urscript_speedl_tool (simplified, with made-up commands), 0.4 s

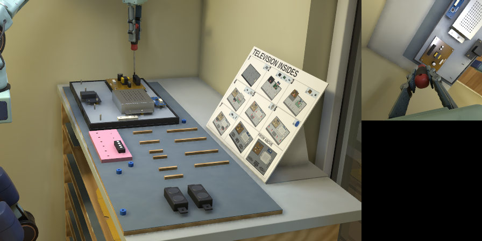R -156 428 2051, 0 100 1, -38 1 -92, 30. Base. Camera 644, 1 35 94, 100 -4 0

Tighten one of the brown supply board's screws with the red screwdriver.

speedl(in_tool([0.002, 0.000, 0.001, -0.02, 0.00, -2.02]), a=5)
rq_move(225)
set_base([0.000, 0.000, 0.000])
